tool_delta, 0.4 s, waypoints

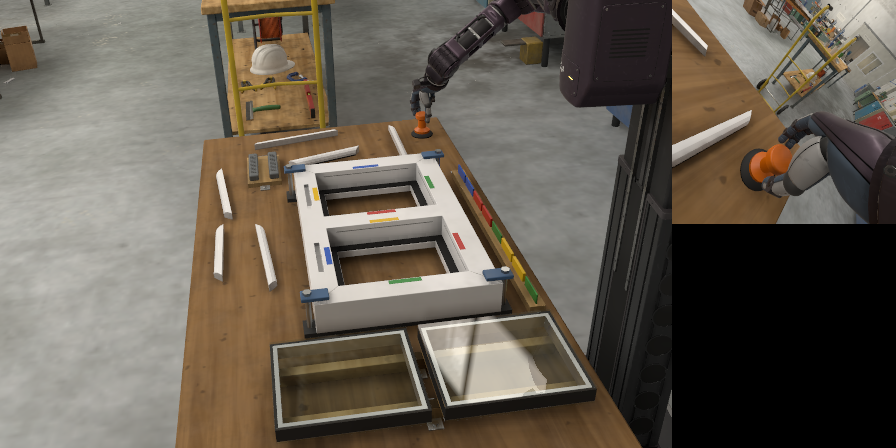R 194 778 1836, 1 100 0, -37 0 93, 47, tips 13 9 105, 20 69 105, 5 70 105, -8 34 55, -18 33 50. Base. Camera 1675, -3 52 85, 100 5 0

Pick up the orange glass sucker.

R500500518500500500501t500500500i500500500m500500500r500500500l500500500
